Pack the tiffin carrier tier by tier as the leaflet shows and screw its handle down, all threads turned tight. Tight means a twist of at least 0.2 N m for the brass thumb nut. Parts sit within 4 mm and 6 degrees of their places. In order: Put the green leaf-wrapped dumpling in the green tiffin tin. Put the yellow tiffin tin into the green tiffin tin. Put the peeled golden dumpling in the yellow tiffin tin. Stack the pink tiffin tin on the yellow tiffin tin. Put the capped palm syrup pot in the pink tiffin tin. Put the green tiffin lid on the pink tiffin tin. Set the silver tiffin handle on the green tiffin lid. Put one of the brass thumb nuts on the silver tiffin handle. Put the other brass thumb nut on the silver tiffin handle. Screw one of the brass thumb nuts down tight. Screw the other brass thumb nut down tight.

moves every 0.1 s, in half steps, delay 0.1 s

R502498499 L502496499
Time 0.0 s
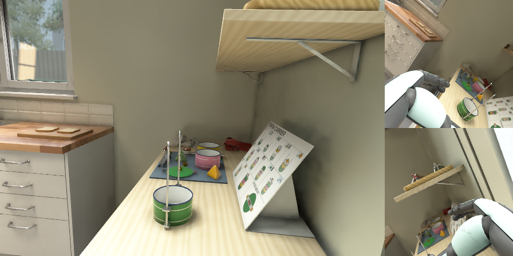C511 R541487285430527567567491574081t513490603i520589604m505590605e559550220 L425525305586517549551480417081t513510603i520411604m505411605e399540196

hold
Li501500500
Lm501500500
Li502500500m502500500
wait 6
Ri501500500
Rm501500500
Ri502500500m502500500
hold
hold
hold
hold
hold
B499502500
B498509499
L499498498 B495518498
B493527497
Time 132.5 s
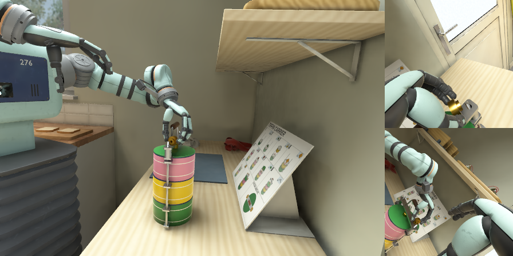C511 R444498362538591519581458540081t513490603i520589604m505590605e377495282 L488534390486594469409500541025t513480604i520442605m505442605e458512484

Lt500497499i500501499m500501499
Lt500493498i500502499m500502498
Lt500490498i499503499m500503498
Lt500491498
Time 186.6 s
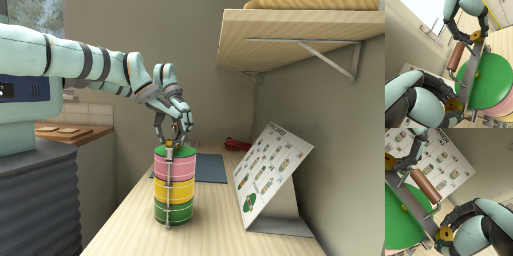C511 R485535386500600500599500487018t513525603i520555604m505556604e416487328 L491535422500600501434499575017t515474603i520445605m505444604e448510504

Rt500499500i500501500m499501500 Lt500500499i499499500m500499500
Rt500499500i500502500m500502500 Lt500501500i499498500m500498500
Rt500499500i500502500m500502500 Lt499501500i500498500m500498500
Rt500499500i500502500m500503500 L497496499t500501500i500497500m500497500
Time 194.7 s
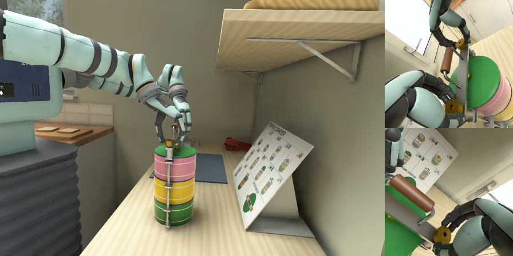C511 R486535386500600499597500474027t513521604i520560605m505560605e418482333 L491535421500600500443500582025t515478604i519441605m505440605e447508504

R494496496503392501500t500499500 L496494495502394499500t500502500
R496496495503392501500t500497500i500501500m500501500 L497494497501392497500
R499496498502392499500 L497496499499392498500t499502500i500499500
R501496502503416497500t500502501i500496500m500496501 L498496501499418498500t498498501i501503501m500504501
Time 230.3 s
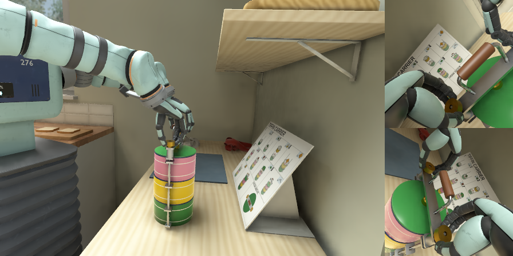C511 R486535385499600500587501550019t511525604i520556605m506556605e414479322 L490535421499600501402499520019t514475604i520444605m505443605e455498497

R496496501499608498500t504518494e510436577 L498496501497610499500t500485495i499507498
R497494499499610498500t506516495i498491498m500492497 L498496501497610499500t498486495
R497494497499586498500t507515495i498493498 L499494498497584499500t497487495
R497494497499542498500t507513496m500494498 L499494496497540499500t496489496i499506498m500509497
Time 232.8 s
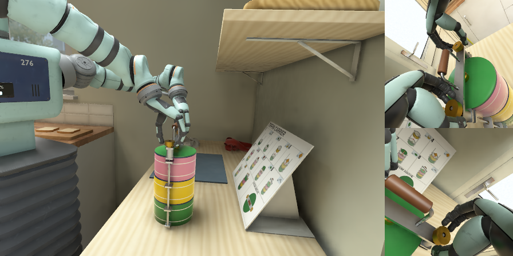C511 R486535385500600500593500463032t512517604i521561605m506561605e416464342 L491535421500600500454500589032t513483604i520438606m505439605e448500507

R495496498500448500500 L495496498502400499500
R496496495500448500500 L496494495501398497500
R497498497500448500500 L499494496499396498500
R497498499502450499500 L499494498499404498500
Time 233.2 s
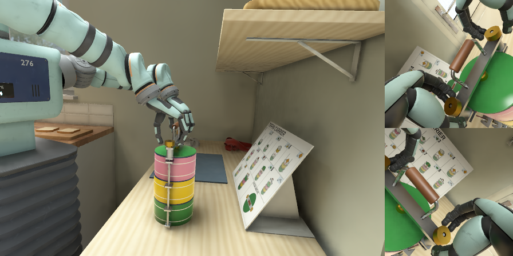C511 R486535385500600499600500498032t512517604i521561605m506561605e415467332 L490535421499600500407499537032t513483604i520439606m505439605e452497502

R497498499502470499500 L500496500501440497500
R496500501 L502498499
R495498504500498500500
hold
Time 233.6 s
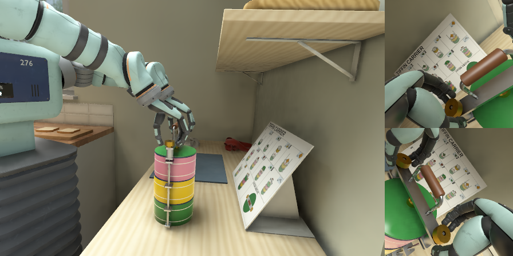C511 R486535385500600500598500522032t512517604i521561605m506561605e415471327 L491535421500600500400500492032t513483604i520439606m505439605e457496494

hold
Rt500502500i499498500m500498500 Lt500497500i500504500m500503500
Rt500508500i499495500m500492500 Lt500495500i500506500m500505500
Rt500510500m500496500 Li500506500m500505500
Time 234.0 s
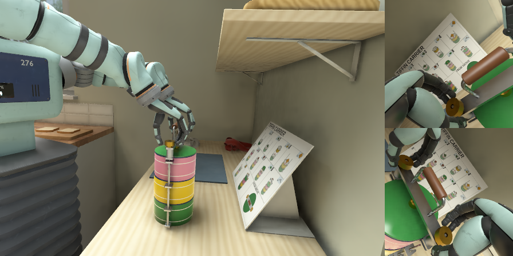C511 R486535386500600500597500522032t512517604i520561605m506561605e415471327 L491535422500600500400500492031t513482604i520439606m505439605e457496494

Rt500504500i500496500m500496500 Lt500496500i500506500m500506500
Rt500499500i501500500m500499500 Lt500496500i500505500m500503500
Rt501508498i500496499m500495499 Lt500496499i500503499m500503499
Rt502518495i499492498m499491497 Lt501487496i499507497m500506497
Rt503524491i498489496m499489495 Lt502478493i498511496m500510495
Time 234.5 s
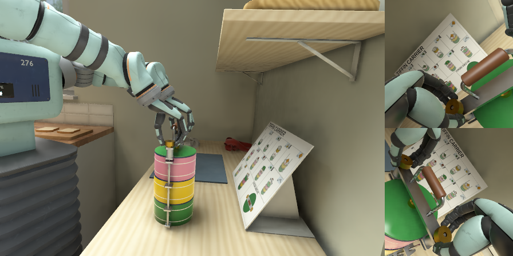C511 R486535386500600500597500522021t512523604i520557605m506556605e415471327 L491535421500600500400500492021t513478604i520445606m505444606e457496494

R495496498500502500500i498490497m499489495 Lt502478492i498512496m500511495
R496496500500514500500t503523492i498489497m500488496 L496496500500512500500t502477492i498513496m500512495
R497496499500526500500t502522492i498488497m500488496e501482521 L497496499500526500500t502478492
R496496500500530500500 L497496499500530500500e486516520
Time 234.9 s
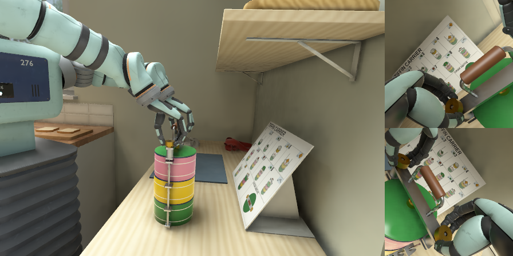C511 R486536385500600500599500515018t512525604i520556605m505555605e415470328 L491536421500600500400500499018t514476604i520446605m505445605e457496495

R496496500500530500500 L496496500500530500500
R497496499500532500500 L496496500500532500500
R496496500499532498500 L496496500500532500500
R496496500499530498500t507520493i499490497m500491496 L496496500499530498500
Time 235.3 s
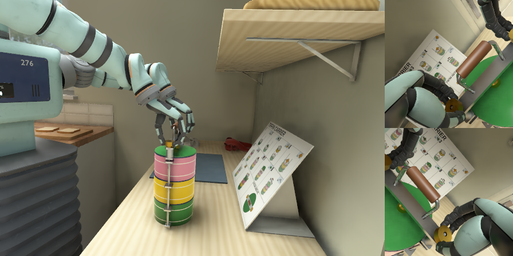C511 R486536385500600500600500491017t509525604i520555605m505554605e415466333 L491536421500600500403500522017t516476604i520447605m506445605e454498499

R496496500500530500500t508522492i498489497m500490496 L496496500499530498500t497479492
R496496500500532500500 L496496500500532500500
R496496500500530500500 L497496499500530500500t495482494i498510497m499509497
R497496499500518500500 L497496499500518500500t496480492m499510496
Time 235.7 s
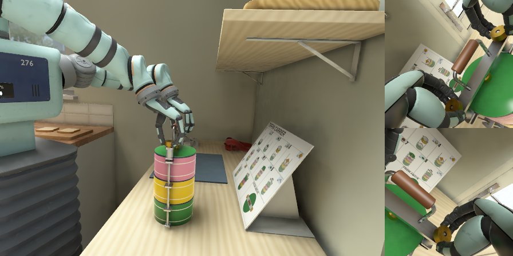C511 R486536385500600500595500468017t509525604i520555605m506554605e416464339 L491536421500600500410500544017t517476604i520447605m506446605e451498503

Lt496478492i498511496
R497496499t509523491 Lt496479492
hold
R497496499500498500500 L497496499500498500500
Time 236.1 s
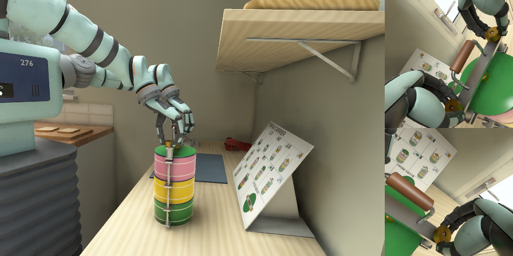C511 R485536385500600500593500464017t509525604i520555605m506553605e416464341 L491536421500600500413500549017t516476604i520447605m505446605e450498504

R497496499500490500500 L496496500500490500500
R497496499500482500500t507517494i499491497m499493497 L496496500500482500500t496484495i499508498m500508497
R497496499500480500500t502506499i500497499m500497499 L497496499500478500500t499495499i500503499m500503499
R497496499500480500500t499500500i500500499m500501500 L497496499500480500500t501501500i500499500m500501500
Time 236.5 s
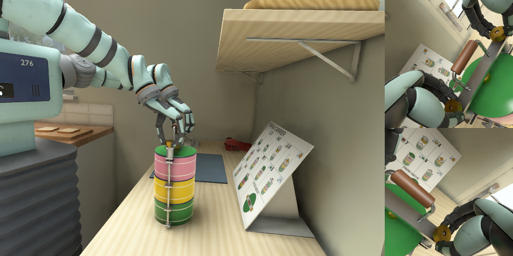C511 R486535385500600500596500473017t511525604i520556605m505553605e416465339 L491536421500600500408500540018t514476604i520447605m505445605e451498503

R497496499500488500500t498499500i499501500 L496496500500488500500t502501500i500498500m500499500
R496496500500496500500t499499499i499501500m500502500 Lt501501500i500498500m500498500
Rt499498499i500502500m500503500 Lt501501500i500497500
Rt500494500i500505500m500507500 Lt500505500i499494500m500495500
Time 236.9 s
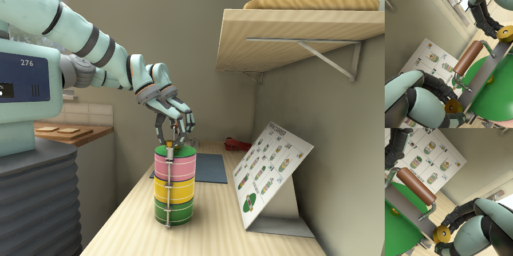C511 R486535385500600500598500481022t510522604i520558605m505555605e416465337 L491535421500600500406500533022t515478604i520445605m505443606e452498502

Rt501494500i500506500 L497496499t499505500i499493500
Rt502496501i500503500 Lt498504500i500496500
R497498499t502498500
Rt502500500i500499500
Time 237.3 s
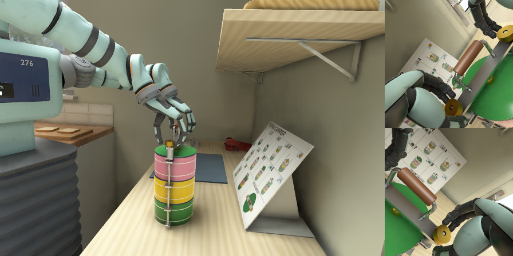C511 R486535385500600500598500480033t511517604i520562605m505562605e416465336 L491535421500600500406500533032t514483604i520438605m505438606e452498502

Lt499500500
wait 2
R496498500500454500500 L496498500500454500500
R496498500500416500500 L497498499500414500500
R498496494502438499500e495526457 L498494494501438497500
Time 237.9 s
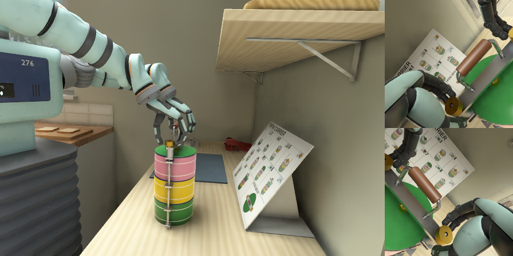C511 R485536386499600499600501503032t512517604i520562605m505562605e415467333 L491536422499600499401499510032t513483604i520438605m505438606e454498499

R499496496 L499494496
L498496505502496499500
L497496508
hold
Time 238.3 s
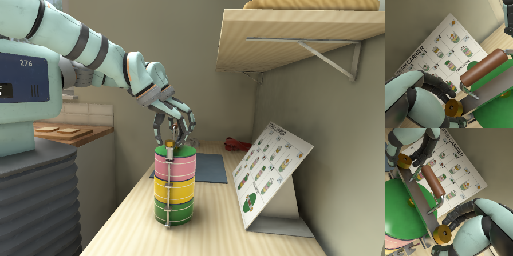C511 R486535386500600500598500521032t512517604i520562605m505562605e415470328 L491535422500600500400500492032t513483604i520438605m505438606e457496494

Rt500502500i500498500m500497500 Lt500498500i500503500m501503500
Rt500507500i500492500m500492500 Lt500492500i500505500m501506500
Rt501502500i500499500m500499500 Lt500496500
Rt501510498i500495499m500496498 Lt500496500i500505500m500506500
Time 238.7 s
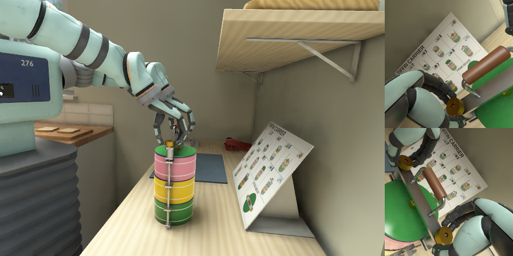C511 R486535386500600500598500521025t512520604i520558605m505558605e415470328 L491535422500600500400500492025t513479604i520442605m506442606e457496494

Rt500502500i500499500m499500500 Lt500502500i500505500m500505500
Rt500500501i500501500m500501500 Lt500501500i500503500m500501499
Rt500505499i500497499m500498499 Lt501492498i499503499m499504498
Rt501514496i499493498m500493498 Lt502483495i499507497m499508496
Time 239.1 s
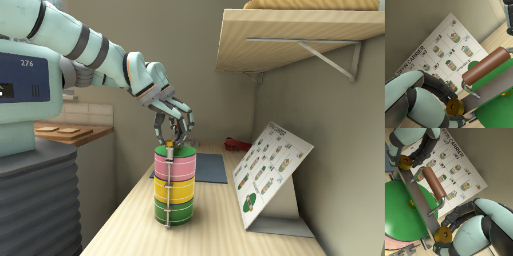C511 R486535386500600500598500521024t513522604i520558605m505558605e415470328 L492535422500600500400500492023t513480604i520445606m506445606e457496494

Rt502522492i499489497m500489496 L495496498500502500500t502482495i499508497
R497496499499512498500 L497496499500514500500m500508497
R497496499499526498500t502522492i499489497m499489496 L497496499500526500500i498509498m500509497
R497496499500530500500 L496496500500530500500t502483495
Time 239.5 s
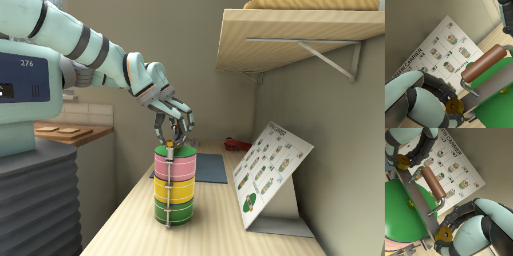C511 R486536386500600500599500515018t512524604i520555604m506556604e415469328 L491536422500600500400500499019t513477604i520445605m505447605e457497495

R497496499500530500500t503522492i498490497m499488496 L497496499500530500500t500482495i498510497
R497496497500532500500t505523492 L497496497500530500500
R497496497500532500500 L497496497500530500500t498481493i499512496
R497496497500530500500 L497496497500532500500t498479492i499513496m500509496
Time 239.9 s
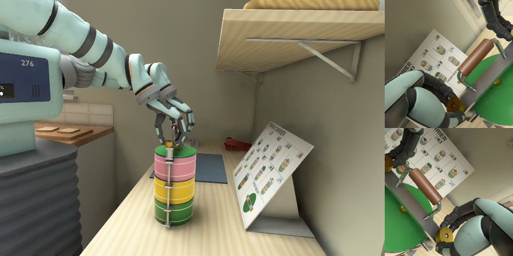C511 R486535386500600500600500491018t510524604i520553604m505556605e415467334 L491535422500600500402500522018t515476604i519444605m505447605e454498500

R497496497500532500500 L495496498499532498500t498477491i499514495m500510495
R497496497500532500500t508523491 L496496500500530500500
R495496498499528498500 L496496500500528500500t498478492
R497496497499518498500 L495496498500518500500m499509496
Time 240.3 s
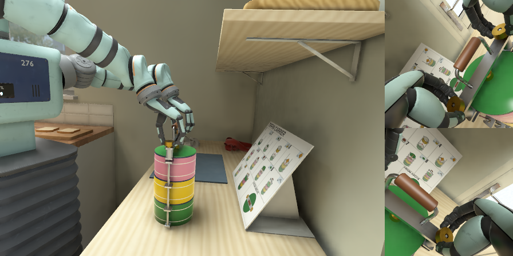C511 R486535386500600500595500469018t510524604i520553604m505556605e416465340 L492535422500600500410500544017t515476604i521444605m506448604e451498503

L495496498
L495496498500502500500
hold
Lt497478491
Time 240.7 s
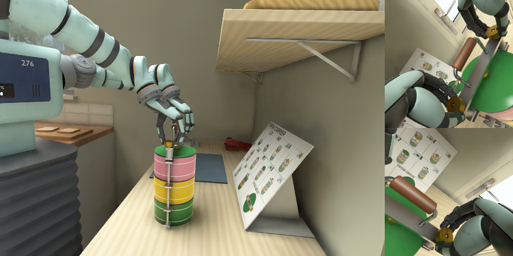C511 R486535386500600500593500464018t510524604i520553604m505556605e416464342 L491535422500600500413500549017t515476604i521444605m505448604e450498504

R497496499500500500500 L497496499500498500500
R497496499500492500500t508523491m499487495 L497496499500490500500
R497496497500482500500t506518494i499493498m499490496 L495496498500484500500t498484494i498511497m500507497
R496496495500478500500t502506499i499498500m500497499 L495496498500480500500t500494499i499504499m500503499
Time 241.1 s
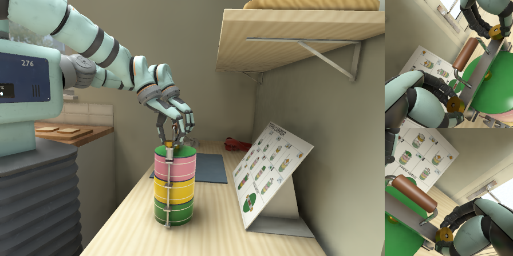C511 R486535386500600500595500468018t511524604i520553604m505556605e416464341 L492536422500600500410500544017t513475604i521444605m505447605e450498504

R495496498500478500500t499500500i500501500m501501500 L495494498500480500500t502501500i500499500m500500499
R496496500500486500500t498499500m501502500 L496496500500488500500t502501500i500498500m500499500
Rt498499499i500501499m500502500 Lt502501500i500497500m500499500
Rt499498500i500502500m500503500 L497496499t501501500i500497500m500498500
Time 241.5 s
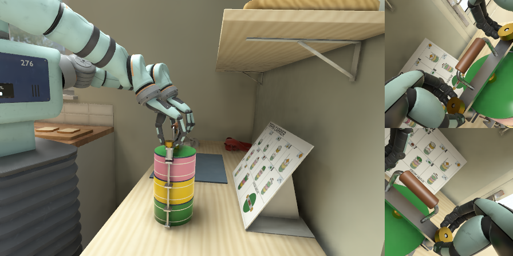C511 R486535386500600500598500480022t512522604i520555605m506558605e416465337 L491535422500600500406500534021t513478604i521443605m505446605e452498503

Rt499494500i500505500m500505500 Lt501505500i500495500m500494500
Rt501495500i500506500m500504500 Lt500506500i500497500m500493500
Ri500504500m500501500 Lt499504500
Rt502499500 Li499500500
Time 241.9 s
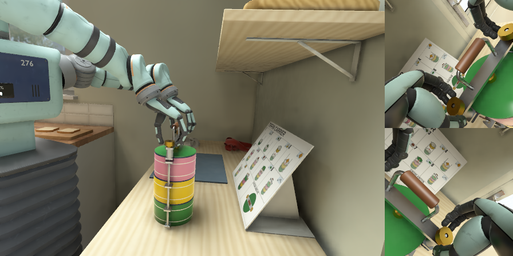C511 R486535386500600500598500480031t511518604i520560605m505562605e416465337 L491535422500600500406500534031t514482604i521438605m505440605e452498502

hold
hold
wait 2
R497498497500454500500m500501500 L496496500500452500500
R497498497500416500500e492532433 L496496500502414499500
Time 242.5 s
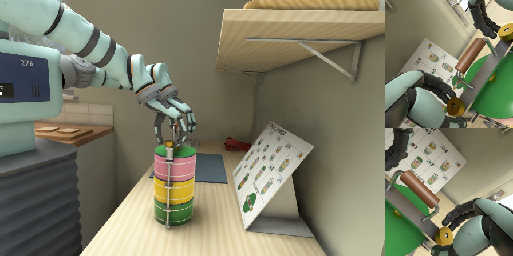C511 R486535386500600500598500480032t512517604i520561605m505561605e416466337 L491535422500600500406500534033t513483604i520438605m505438605e452498502

R496496491502438499500 L498494490501438497500
R498496488 L498494488
L495498498502496499500
hold
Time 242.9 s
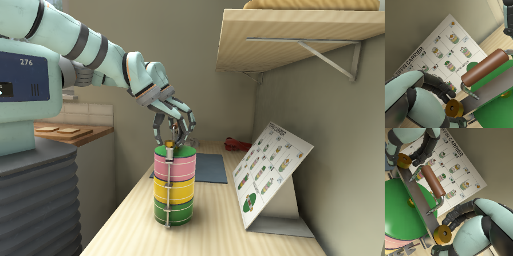C511 R486536385500600500598500521032t513517604i520561605m505562605e415470327 L491535421500600500400500492033t513483604i520438605m505438605e457496494

hold
Rt500502500i500499500m500498500 Lt500497500i500503500m500502500
Rt500508500i500494500m500492500 Lt500492500i500505500m500508500
Rt500502500i500499501m500499500 Lt500495500m500510500
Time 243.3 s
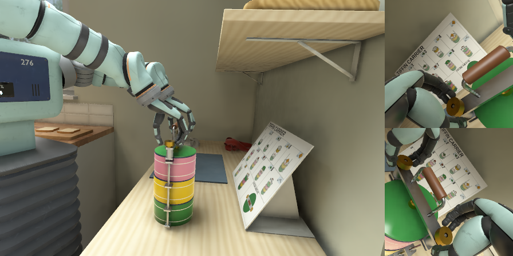C511 R486535386500600500598500521032t513517604i520561605m505562605e415470327 L491535422500600500400500492032t513483604i520439605m505438605e457496494

Rt501510498i499497500m500496499 Lt500496500i500505500m500504500
Rt500502500i500498500m500497500 Lt500501500i500505500m500499500
Rt500502500i500495500 Li500503500m500501500
Rt500497501i500501501m500496501 Lt501490498i500503499m500507498
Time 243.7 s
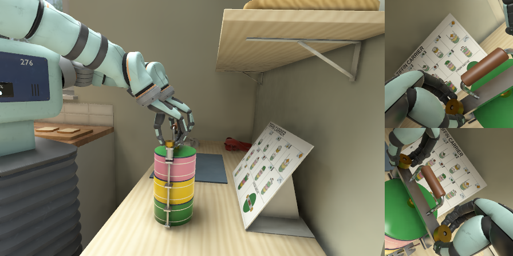C511 R486535385500600500598500521022t513523604i520558605m505557605e415470327 L491535421500600500400500492022t513479604i520445605m505444605e457496494

R496496500500498500500t501505499i499498499m500498499 Lt501482495i499507498m500510497
Rt502516495i499494498m500494497 Lt501484496
R496498500t502522492i499489496m499491495 Lt501482494i499508497m499509496
R496496500500502500500t502516495i499492498m499493497 L496496500500502500500
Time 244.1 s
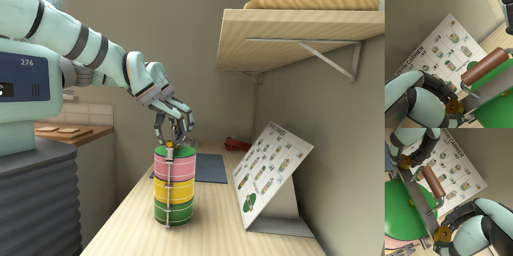C511 R486535385500600500598500522020t513524604i520557605m505555605e414470327 L491535421500600500400500492019t513477604i520446605m506445605e457496494

R496496501499514498500t502516495i499491498m500492497 L497496499500514500500e493514511
R498496501499526498500t502517495m500492497 L498496501500524500500t501484495m500510496
R496496501500530500500t503519494i499490497m500491497 L496496501500530500500
R496496500500530500500t504521492i498489497m499490496 L497496499500530500500
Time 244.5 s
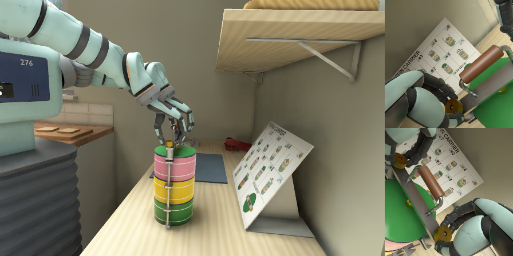C511 R486535385500600500599500512018t511525604i520556605m505554604e415469329 L491535421500600500400500502018t514477604i520446605m505445605e456498496

R497496499500532500500t506524491i498489496m499488495 L497496499500530500500t499481494i498508498m500510496
R497496499500532500500 L496496500500532500500t498482494m500509496
R497496497500532500500 L496496500499532498500t497480493i498509497m500510496
R497496497500532500500t510524490i498490497 L497496497499530498500t497478491i498512496m500511495
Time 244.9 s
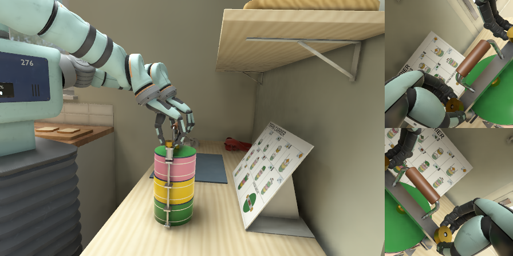C511 R486535386500600500599500489017t508525604i521554604m504554605e416466334 L491535421500600501403500526018t517476604i520445605m505446605e453499500

R497496497499532498500 L497496497500530500500t496477491m500512495
R497496497499530498500 L496496500500530500500
R497496497500518500500 L496496500498518501500t495478491
R497496499t512524490
